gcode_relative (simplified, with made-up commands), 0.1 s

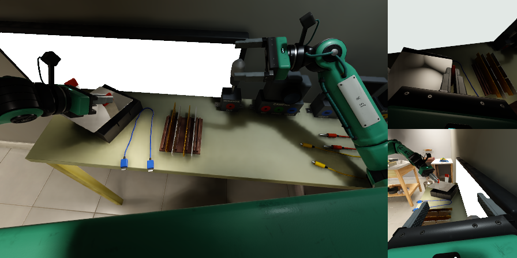R 547 -174 244, 24 96 -15, 96 -22 15, 110. L 529 217 150, 59 -49 -64, -58 -81 8, 7. Camera 125 -7 545, 56 -6 -83, -10 -99 0

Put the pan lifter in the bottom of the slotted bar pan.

T2 G91 G1 X4.0 Y-2.5 Z-1.0 A0.0 B0.0 C0.0 S0.0
